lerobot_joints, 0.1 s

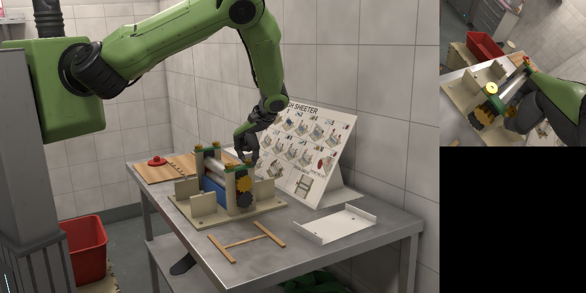R joints -45 128 107 31 58, 427 -289 168, 9 -1 -100, 11 99 0, 10, tips 16 29 123, 16 65 123, 6 43 71, -10 40 63. Torso joints 777. Base. Camera -405 -982 533, 69 67 -28, 68 -73 -6
{"j1.pos": -45.2, "j2.pos": 128.2, "j3.pos": 107.4, "j4.pos": 31.3, "j5.pos": 57.6, "grip.pos": 10, "thumb_x.pos": 15.9, "thumb_y.pos": 29.2, "thumb_z.pos": 123.4, "index_x.pos": 15.7, "index_y.pos": 64.7, "index_z.pos": 123.0, "middle_x.pos": 6.4, "middle_y.pos": 43.1, "middle_z.pos": 70.7, "ring_x.pos": -10.1, "ring_y.pos": 40.1, "ring_z.pos": 63.0, "t1.pos": 777.2, "forward.pos": 0.0, "left.pos": 0.0, "turn_left.pos": 0.0}

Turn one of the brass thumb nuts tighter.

{"j1.pos": -45.8, "j2.pos": 128.7, "j3.pos": 107.4, "j4.pos": 31.8, "j5.pos": 52.8, "grip.pos": 23, "thumb_x.pos": 14.9, "thumb_y.pos": 20.3, "thumb_z.pos": 124.4, "index_x.pos": 13.9, "index_y.pos": 72.8, "index_z.pos": 124.9, "middle_x.pos": 6.4, "middle_y.pos": 43.1, "middle_z.pos": 72.7, "ring_x.pos": -10.1, "ring_y.pos": 40.1, "ring_z.pos": 66.4, "t1.pos": 780.5, "forward.pos": 0.0, "left.pos": 0.0, "turn_left.pos": 0.0}
